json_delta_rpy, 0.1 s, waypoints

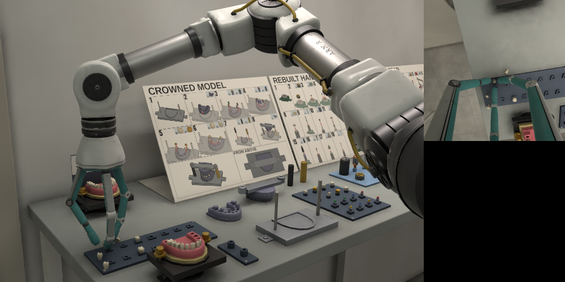R 537 -422 24, 0 1 -100, -99 12 0, 18, tips 0 -16 199, 14 8 199, -13 8 199. Base. Camera 390 366 417, -6 -97 -25, -100 6 1

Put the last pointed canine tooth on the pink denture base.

{"arm": {"position": {"x": 0.2, "y": -0.1, "z": -3.2}, "grip": 0.08, "thumb": {"thumb_x": 0.0, "thumb_y": 3.0, "thumb_z": 0.0}, "index": {"index_x": -3.0, "index_y": -1.5, "index_z": 0.0}, "middle": {"middle_x": 3.0, "middle_y": -1.5, "middle_z": -0.1}}, "base": {"forward": 0.0, "left": -0.1, "turn_left": 0.0}}
